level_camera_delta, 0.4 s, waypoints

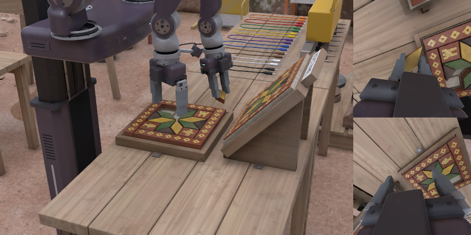R -34 543 1142, 1 100 0, -64 0 77, 94. L 127 628 1408, 15 99 -8, -81 8 -58, 33. Base. Camera 711, -1 45 89, 100 3 0

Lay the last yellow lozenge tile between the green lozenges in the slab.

R488483422499570501500 L394501448495519503467 B500500500
